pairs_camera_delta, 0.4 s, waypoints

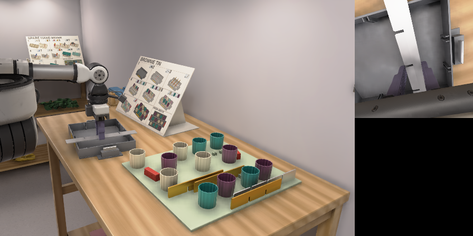R -279 59 1100, -3 94 33, 44 31 -84, 31. Base. Camera 467, 3 -95 -32

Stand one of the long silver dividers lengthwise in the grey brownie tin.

position x=+0 y=+0 z=+1 grip=+13
